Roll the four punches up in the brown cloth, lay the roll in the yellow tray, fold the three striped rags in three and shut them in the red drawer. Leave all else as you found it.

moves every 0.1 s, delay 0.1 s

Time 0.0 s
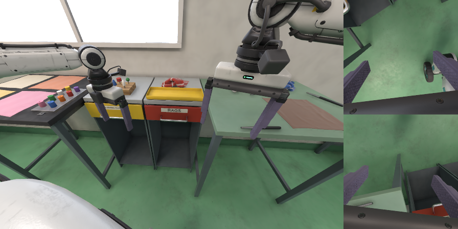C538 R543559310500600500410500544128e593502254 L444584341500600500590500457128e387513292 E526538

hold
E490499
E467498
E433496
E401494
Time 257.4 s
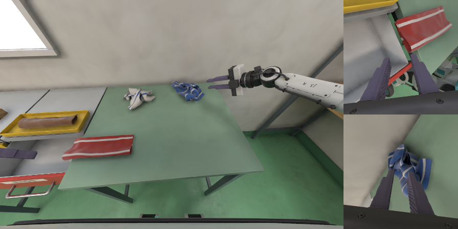C548 R554587387439550561536586465027e620539277 L377602293573567517569429483041e365533223 E500548

L512504513491498492500
L512504513490497492500
L512504512490497492500
L512504512491498493500
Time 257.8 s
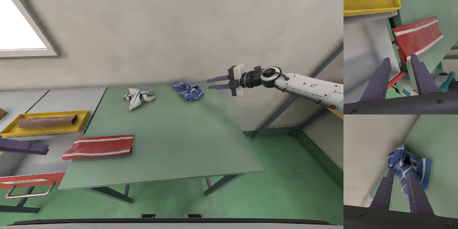C548 R554587387439550561536586465027e620539277 L383604299580559510560420497041e366537234 E500548

L509503509493499495500
L504501504497499497500
hold
L500500500
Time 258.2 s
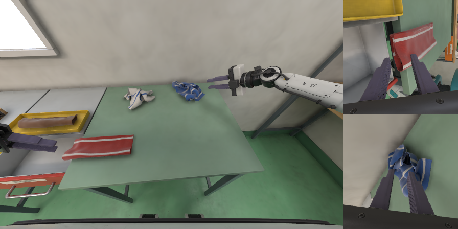C548 R554587387439550561536586465027e620539277 L385605302584554507554416505041e367540239 E500548

hold
hold
L502504501500500498500
L504509502501500495500
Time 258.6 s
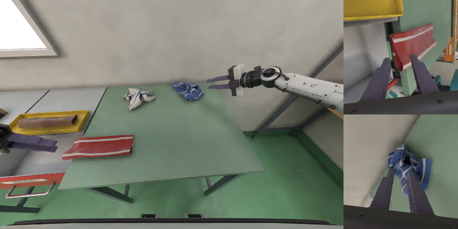C548 R554587387439550561536586465027e620539277 L386606302584553507553415505041e367540240 E500548

L507511502501500493500
L509511502500500494500
L511510503500500495500
L513510503500500495500
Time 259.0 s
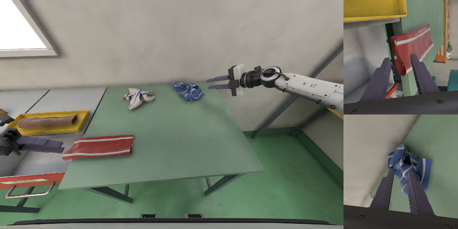C548 R554587387439550561536586465027e620539277 L390610303589545508545411504041e369545244 E500548

L515508503500500496500
L516505503501500497500e501506496
L516503502e499505492
L514502501
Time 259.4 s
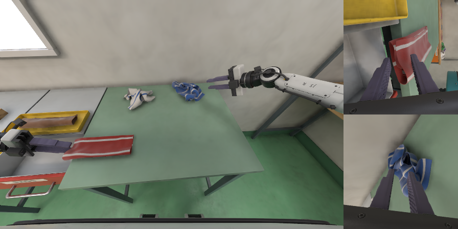C548 R554588387439550561536586465027e620539277 L397614304591540508540408503041e369548244 E500548

L509500501
hold
hold
hold
L495501500
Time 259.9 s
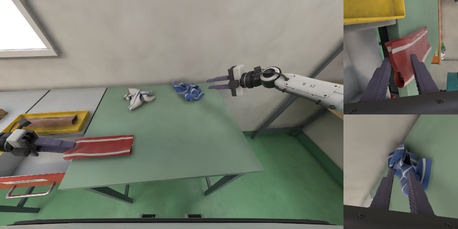C548 R554588387439550561536586465027e620539277 L399613305591541508540409503041e369548242 E500548

L491502499
L491503499
L494504499
L497503500
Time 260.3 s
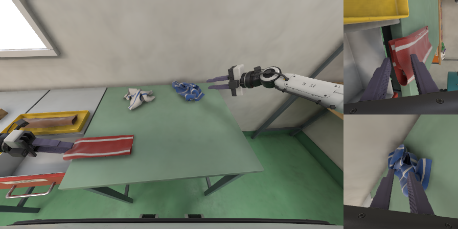C548 R554587387439550561536586465027e620539277 L396614304591540508540409503041e370550244 E500548

hold
hold
L500500500
hold
L504500500e499502496
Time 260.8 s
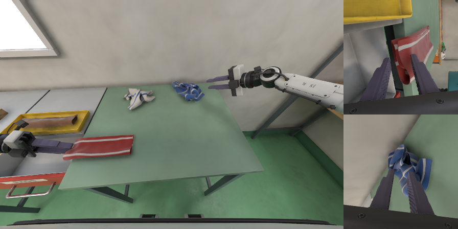C548 R554587387439550561536586465027e620539277 L395615304591540508540409503041e370550245 E500548

L508500501e499502494
L508499501e499500493
L506497501
L503497500
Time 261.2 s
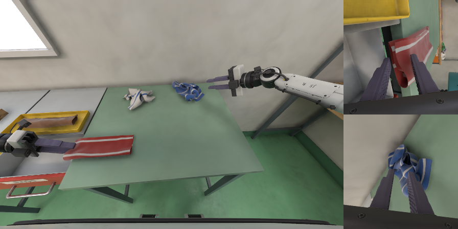C548 R554588387439550561536586465027e620539277 L398615305591540508540409503041e369550242 E500548

L500497500
L498496500
L497494500
L497493499
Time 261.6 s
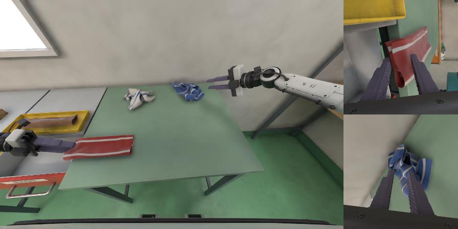C548 R554588387439550561536586465027e620539277 L398613305591541508540409503041e369549242 E500548

L498493499
L500494500
L501495501500500500495
L503497501
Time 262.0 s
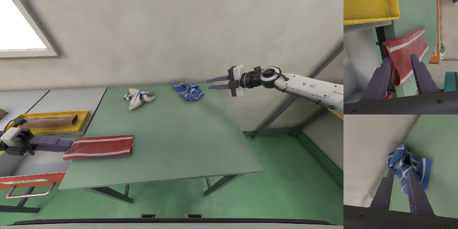C548 R554588387439550561536586465027e620539277 L398610305591541508540409503041e368548241 E500548

L506500500500500500491
L507501500
L506502501
hold
